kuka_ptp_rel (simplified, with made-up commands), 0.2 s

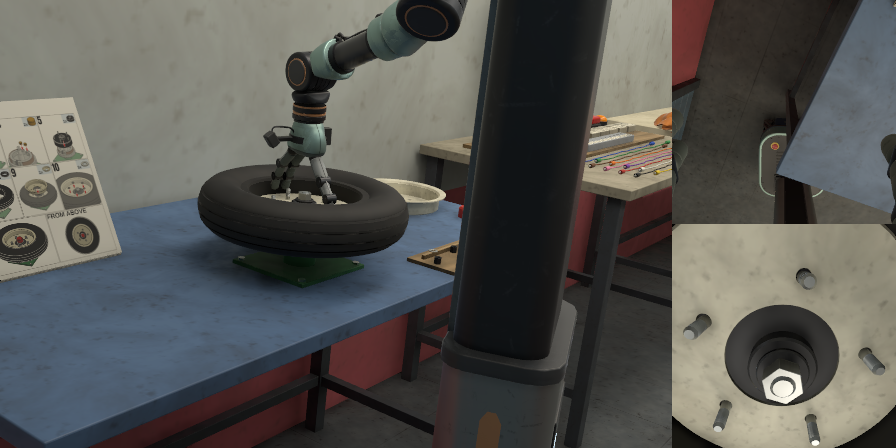R joints 2 46 52 50 -65 12, 343 -637 126, 0 -4 -100, 76 -64 2, 126, tips 0 -95 132, 12 92 135, -12 91 137. L joints 49 -15 45 -10 -96 101, 638 91 314, 0 0 -100, 0 -100 0, 126, tips 0 75 145, 12 -74 147, -12 -74 147. Torso joints 939. Base. Camera -177 851 528, 28 -92 -27, -94 -31 9

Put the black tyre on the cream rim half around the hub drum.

R: PTP_REL {A1 -0.43, A2 0.58, A3 1.00, A4 0.46, A5 -0.55, A6 0.51}
R: SET_thumb({thumb_x 0.0, thumb_y 3.7, thumb_z 2.5})
R: SET_index({index_x 0.0, index_y -3.5, index_z 2.3})
R: SET_middle({middle_x 0.0, middle_y -2.6, middle_z 1.7})
L: PTP_REL {A1 0.13, A2 -0.07, A3 -0.25, A4 -0.06, A5 0.09, A6 0.09}
